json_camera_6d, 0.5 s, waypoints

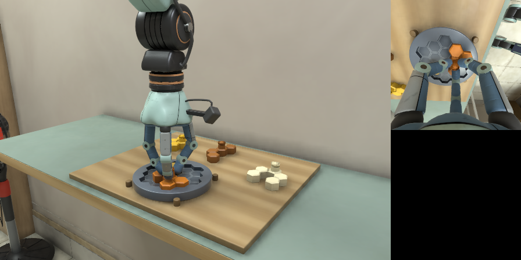R -50 72 603, 0 96 29, -87 14 -47, 12, tips 0 -17 146, 12 6 147, -11 6 146. Camera 303, -1 -95 -30
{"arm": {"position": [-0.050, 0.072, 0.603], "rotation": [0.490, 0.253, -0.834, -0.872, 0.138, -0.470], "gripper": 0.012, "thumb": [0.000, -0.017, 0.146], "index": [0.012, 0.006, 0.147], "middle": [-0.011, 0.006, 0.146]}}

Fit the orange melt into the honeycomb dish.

{"arm": {"position": [-0.049, 0.060, 0.601], "rotation": [0.482, 0.254, -0.838, -0.876, 0.136, -0.463], "gripper": 0.042, "thumb": [0.000, -0.030, 0.146], "index": [0.025, 0.014, 0.147], "middle": [-0.024, 0.014, 0.146]}}
